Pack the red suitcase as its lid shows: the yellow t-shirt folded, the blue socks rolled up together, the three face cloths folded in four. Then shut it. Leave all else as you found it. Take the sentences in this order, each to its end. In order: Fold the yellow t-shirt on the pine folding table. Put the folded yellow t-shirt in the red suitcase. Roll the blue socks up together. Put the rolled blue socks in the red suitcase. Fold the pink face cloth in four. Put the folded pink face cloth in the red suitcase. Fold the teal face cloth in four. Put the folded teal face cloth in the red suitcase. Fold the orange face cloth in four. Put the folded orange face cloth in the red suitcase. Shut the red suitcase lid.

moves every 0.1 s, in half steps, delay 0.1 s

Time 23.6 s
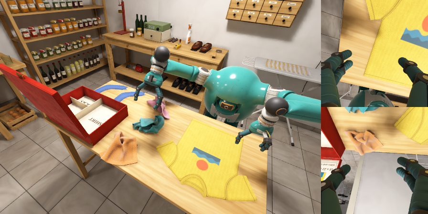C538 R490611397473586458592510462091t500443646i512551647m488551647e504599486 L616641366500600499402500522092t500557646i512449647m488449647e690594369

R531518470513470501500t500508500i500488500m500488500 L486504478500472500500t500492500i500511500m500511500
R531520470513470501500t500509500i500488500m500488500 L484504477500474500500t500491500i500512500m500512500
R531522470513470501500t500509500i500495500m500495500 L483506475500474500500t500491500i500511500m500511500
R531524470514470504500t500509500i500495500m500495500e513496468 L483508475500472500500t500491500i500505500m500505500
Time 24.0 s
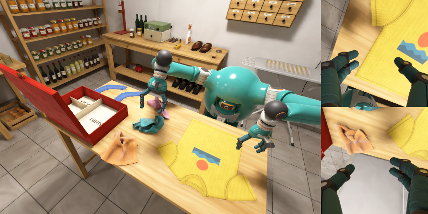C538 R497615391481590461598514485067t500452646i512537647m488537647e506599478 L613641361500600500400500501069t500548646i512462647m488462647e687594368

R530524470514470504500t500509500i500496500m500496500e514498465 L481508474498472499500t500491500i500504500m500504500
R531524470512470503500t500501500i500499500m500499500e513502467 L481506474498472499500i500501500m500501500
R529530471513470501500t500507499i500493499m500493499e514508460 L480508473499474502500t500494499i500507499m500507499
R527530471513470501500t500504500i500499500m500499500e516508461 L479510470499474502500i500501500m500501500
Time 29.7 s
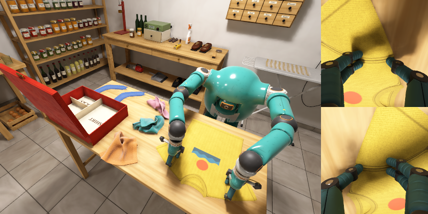C538 R526673361502600502550498587046t500468645i512531647m488531647e536621434 L587672327501600502451502413046t500532645i512469647m488469647e645614372

Lm500497501
L500510500t500500501
hold
Rt500499501m500500501
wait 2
Rt500505500i500495500m500494500 L500510500t500495500i500505500m500505500
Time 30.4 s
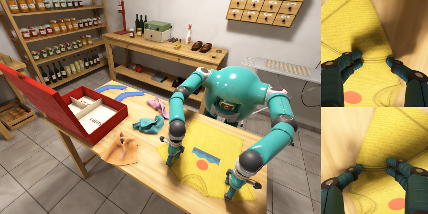C538 R526673361501600501550498587046t500468645i512531647m488531647e536621434 L587671327501600501450501413047t500532646i512468647m488468647e645614372

R500510500
Rt500505500i500494500m500494500 Lt500494500i500506500m500506500
R500508500t500505500i500494500m500494499 L500508500t500494500i500506500m500506500
Rt500505500i500494500m500493499 Lt500494500i500506500m500506500
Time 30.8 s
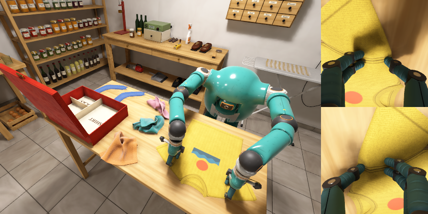C538 R526673361502600501550498587037t500472645i512527647m488526647e536621434 L587671327501600501450502413038t500527646i512473647m488472647e645614372

R500510500t500505500i500494500 Lt500494500i500506500m500506500
Rt500505500i500494500m500495500 Lt500495500i500506500m500506500
Rt500505500i500495500m500495500 Lt500495500i500506500m500506500
Rt500505500i500495500m500495500 Lt500495500i500506500m500506500
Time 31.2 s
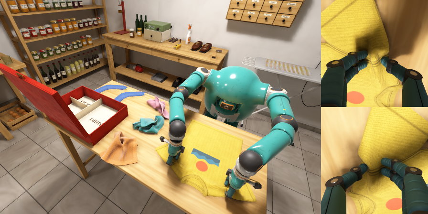C538 R526673361501600501550498587025t500478645i512520647m488520647e536621434 L587671327501600501450502413025t500521646i512479647m488479647e645614372

Rt500505500i500495500m500495500 Lt500495500i500506500m500506500
Rt500504500i500495500m500495500 Lt500495500i500506500m500506500
Rt500504500i500495500m500495500 L499510497t500495500i500506500m500506500
Rt500504500i500495500m500495500 Lt500495500i500506500m500506500
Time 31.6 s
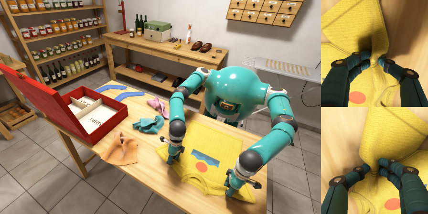C538 R526673361502600501550498587013t500484645i512514646m488514647e536621434 L587671327501600502450502413011t500514646i512487647m488486647e645614372

Rt500504500i500495500m500495500 Lt500495500i500506500m500506500
Rt500504500i500495500m500495500 L500508500t500495500i500506500m500506500
Rt500504500i500495500m500495500 Lt500495500i500506500m500506500
Rt500504500i500495500m500495500 Lt500495500i500506500m500506500
